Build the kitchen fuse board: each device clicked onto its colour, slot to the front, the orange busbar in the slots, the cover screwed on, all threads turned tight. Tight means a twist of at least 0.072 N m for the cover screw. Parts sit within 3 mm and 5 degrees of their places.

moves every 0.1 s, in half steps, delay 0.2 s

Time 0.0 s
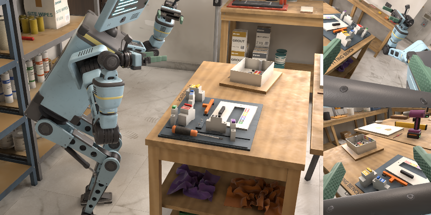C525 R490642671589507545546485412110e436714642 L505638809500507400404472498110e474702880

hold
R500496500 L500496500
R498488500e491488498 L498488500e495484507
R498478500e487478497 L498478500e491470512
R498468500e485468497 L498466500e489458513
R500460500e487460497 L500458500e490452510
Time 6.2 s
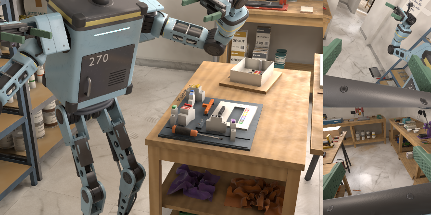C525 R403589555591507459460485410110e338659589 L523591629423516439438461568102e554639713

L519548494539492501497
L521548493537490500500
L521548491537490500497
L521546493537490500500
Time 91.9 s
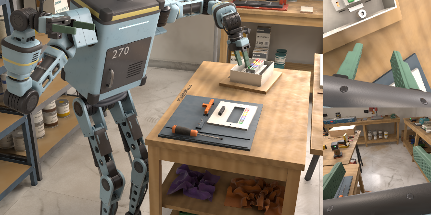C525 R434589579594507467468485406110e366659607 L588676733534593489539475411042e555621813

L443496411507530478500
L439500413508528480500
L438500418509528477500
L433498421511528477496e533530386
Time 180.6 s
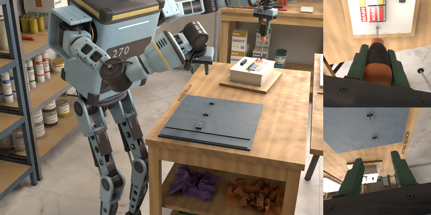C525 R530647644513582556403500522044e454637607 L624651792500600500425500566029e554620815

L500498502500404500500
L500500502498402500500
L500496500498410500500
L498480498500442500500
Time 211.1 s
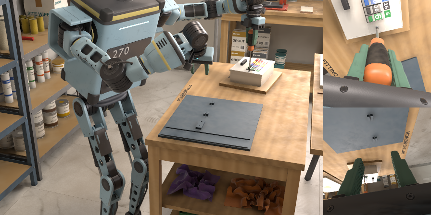C525 R530647644513582556403500522044e454637607 L600653750500600500573500432029e558625808

L500508500500436500500
L500514500500484500500
L500512500500540500500
L500508502500582500500
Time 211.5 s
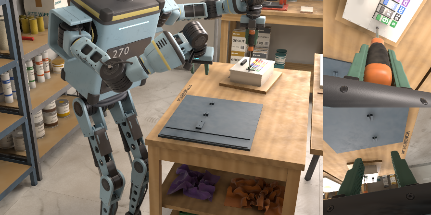C525 R529647644513582556403500522044e454637607 L600654750501600500596499472029e558625809

L500508500502602500500
L500508500502608500500
L500508500502608500500
L501508504500608500500
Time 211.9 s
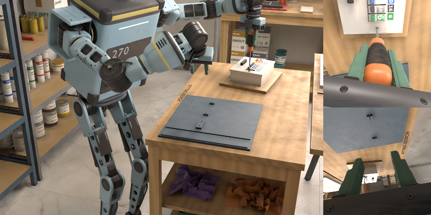C525 R529648644513582556403500522044e454638607 L599654750501600500558500419029e558625809

L501508504500608500500
L503508503500608500500
L502508500502610500500
L502508500502608500500
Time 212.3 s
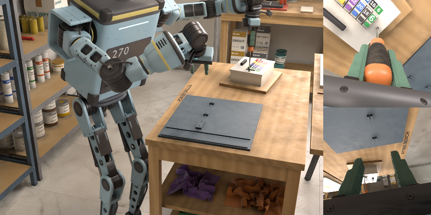C525 R529647644513582556403500522044e454638607 L599654750501600500485500401029e557625810

L502508500502608500500
L504508501500608500500
L504508501500608500500
L503508497502608500500
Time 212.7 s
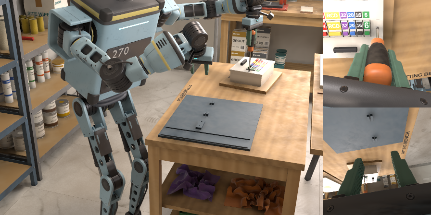C525 R529647644513582556403500522044e454638607 L600654751500600500419500441029e558625810

L503508497502608500500
L504508499500608500500
L502508498500608500500
L502508498500608500500
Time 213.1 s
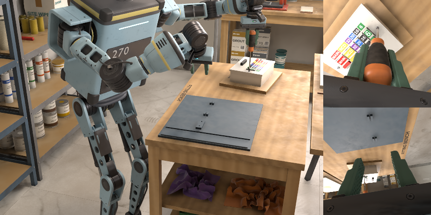C525 R529647644513582556403500522044e454637607 L600654750500600500403500525029e558625809

L502508498500608500500
L502508498500602500500
L502508498500566500500
L500508498500528500500
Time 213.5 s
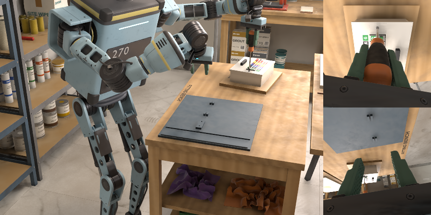C525 R529647644513582556403500522044e454637607 L600654750500600500438500579029e558626809

hold
hold
L500508498500500500500
L500506498500498500500
L500496498
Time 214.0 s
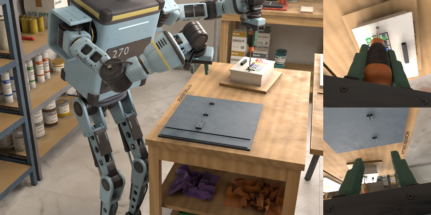C525 R529647644513582556403500522044e454637607 L600654750501600501447500585029e558626809

L502482500498500502500
L502462498e506492490
L492452492496502501500e506488490
L468462460490510500500e508490488
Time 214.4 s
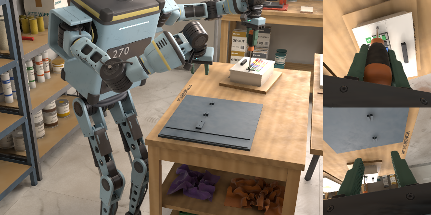C525 R530647644513582556403500522044e454637607 L601650750500600500446500584029e559625807

L449484428482518504500e509494486
L439500411477522505500e508500488
L433508405474522504500
L429514404472524502500
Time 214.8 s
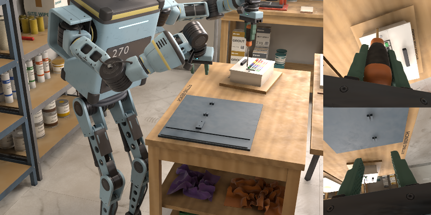C525 R530647644513582556403500522044e454637607 L591645737498599489455509589029e561624805

L429514404472524502500
L431516403472524502500
L433514405471524500500
L431514403471522498500
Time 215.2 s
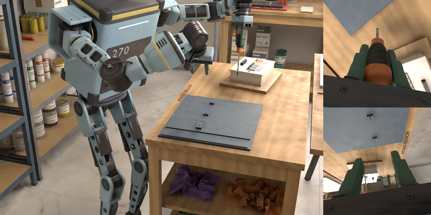C525 R529647644513582556403500522044e454637607 L578648719494596472469524592029e563629800

L433514405471522498500
L431512403470522497500e511534457
L429512405470520495500
L431512405470520495500
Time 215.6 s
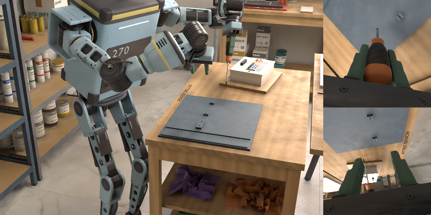C525 R529647644513582556403500522044e454637607 L564651698489588454485544589029e566636791

L433514405470520495500
L431512405470518493500
L430510407469516491500
L434508408471516490500
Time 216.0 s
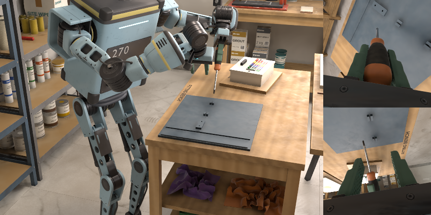C525 R530648644513582556403500522044e454637607 L549654677484577438500562578029e566646778

L443508414473516492500
L457510436478512493500
L471508462485506495500
L485502481
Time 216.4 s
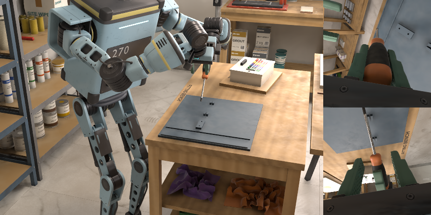C525 R529647644513582556403500522044e453637607 L536656658481565426513576563029e564655765

hold
hold
hold
hold
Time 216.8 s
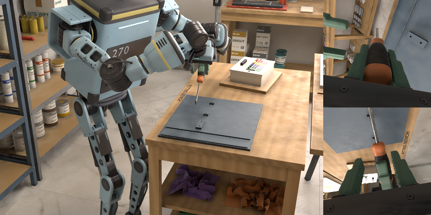C525 R530647644513582556403500522044e454637607 L533657655481561423515579560029e564657763

R501516512
R503532522
R505544532
R506546534 L500498500
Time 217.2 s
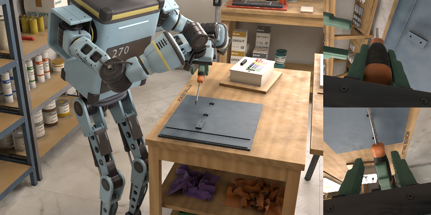C525 R530652647513582556403500523044e453639607 L533657655481561423515579560029e563657763

R503542530
R503532522
R501516512
L500500500
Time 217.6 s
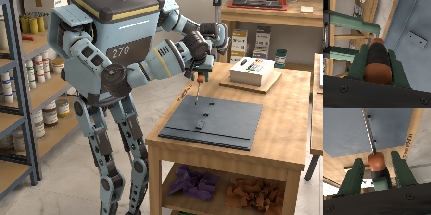C525 R531659652513582556403500523044e453644609 L533656655481561423515579560029e564656763

R500500500
R500500500500500500460
R500500500500500500460
R500500500500500500464
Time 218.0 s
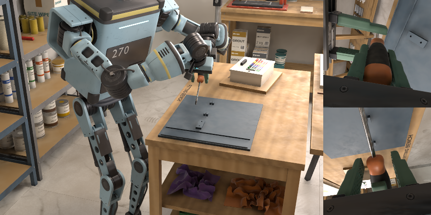C525 R531660653513582556403500523036e453645609 L533657655481561423515579560029e564656763

hold
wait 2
L502500500500500498518
hold
hold
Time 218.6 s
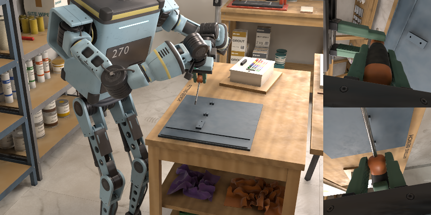C525 R531660653513582556403500523026e453645610 L533656655481561423515579559038e564656763

hold
L502494508
L505484523
L511468540
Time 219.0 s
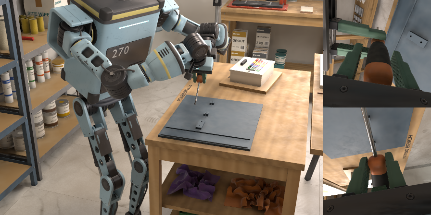C525 R531660653513582556403500523026e453645610 L533656655481561423515579559047e564656763

L515454558
R498506490 L518448568
R494520473 L515448566
R489534460495494497500 L513456555
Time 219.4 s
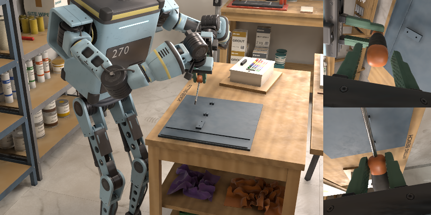C525 R531660652513582556403500523026e453645609 L536647667481561423515579559047e566650774

R487540454488482492500 L509468539
R491538459483474488500 L507482523
R493530471483470488500
R495526479481468488500
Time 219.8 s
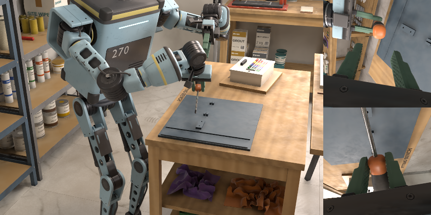C525 R528669643512586550401509509026e449646607 L538640676481561423515579559047e566644782

R497522480481468488500
R496522481481468488500
R496522481481468490500
R496522481481466490500
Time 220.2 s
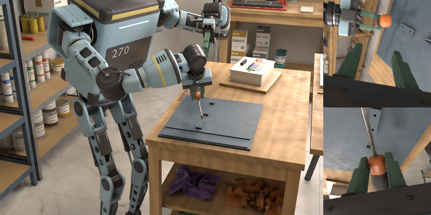C525 R528674639509591541403518483026e449646606 L538640676481561423515579559047e566644783

R497522480484466491500
R496522481484466491500
R496522481482466494500
R496520481482466494500
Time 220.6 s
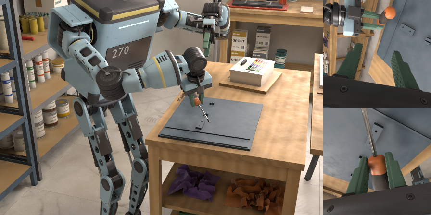C525 R527679635507595531412521457026e449645606 L539640676481561423515579559047e566644783

R496520482483466496500
R496522481483466496500
R497522480485464497500
R497520480485464497500
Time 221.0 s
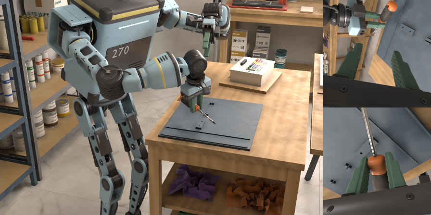C525 R526683631505598521425517436026e449644605 L538640676481561423515579559047e566644783

R496520481483464498500
R496520481484464500500
R496522481486466501500
R496530482486466501500
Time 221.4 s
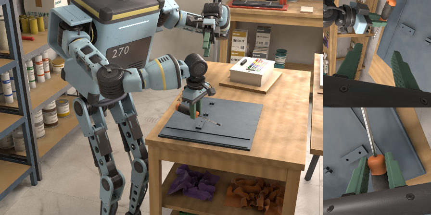C525 R526688627502599510445510417026e449642605 L538640676481561423515579559047e566644783

R496544481484464502500
R496552484488472503500
R498554492494486501500
R500546498498496500500
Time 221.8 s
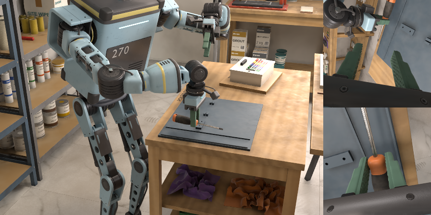C525 R525698623500600500468500405026e449644606 L538640676481561423515579559047e566644783

R500536500
R500520500
R500510500
hold
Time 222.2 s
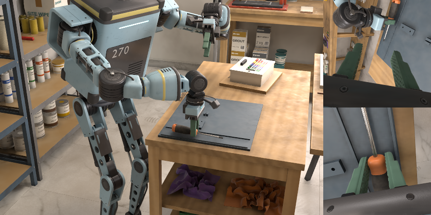C525 R525705623500600500468500405026e449647607 L538640676481561423515579559047e566644783

hold
R500500500500500500510
R500500500500500500508
hold
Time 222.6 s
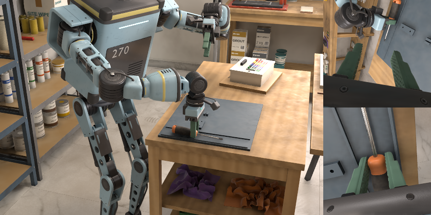C525 R525705623500600500468500405030e449647607 L538640676481561423515579559047e566644783

hold
R500496500
R500478500
R500456500500500500515
R500430500
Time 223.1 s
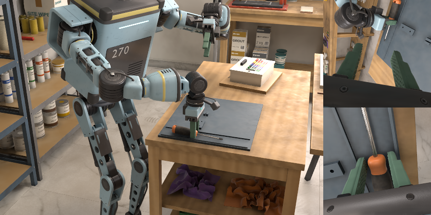C525 R525703623500600500468500405034e449646607 L538640676481561423515579559047e566644783

R500410500500500500526
R502404500
R500412502502502500514
R500430502e507474496
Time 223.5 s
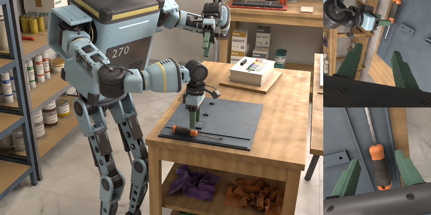C525 R525686623500600499469500405069e450638604 L538640676481561423515579559047e566644783

R500452500500500502500
R500480502
R502492500
hold
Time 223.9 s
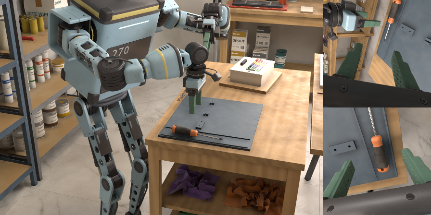C525 R525675623500600500468500405077e451634604 L538640676481561423515579559047e566644782

hold
hold
hold
hold
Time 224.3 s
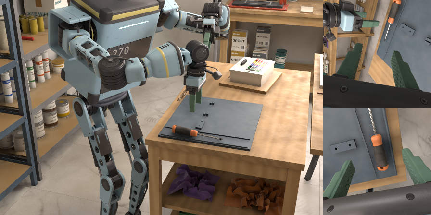C525 R525675623500600500468500405077e451634604 L538640676481561423515579559047e566644782

hold
hold
hold
hold
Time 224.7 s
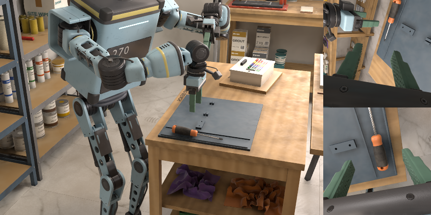C525 R525675623500600500468500405077e451634604 L538640676481561423515579559047e566644782

done
